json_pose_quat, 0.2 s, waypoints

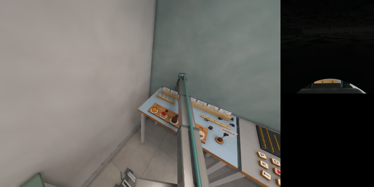R 1062 -175 77, 15 -9 -99, -51 -86 0, 47. Base. Camera 40 181 795, 78 10 -62, 13 -99 0
{"arm": {"position": [1.062, -0.175, 0.077], "rotation": [0.022, 0.961, -0.263, 0.083], "gripper": 0.047}, "base": [0.000, 0.000, 0.000]}

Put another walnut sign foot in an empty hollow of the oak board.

{"arm": {"position": [1.063, -0.174, 0.055]}}
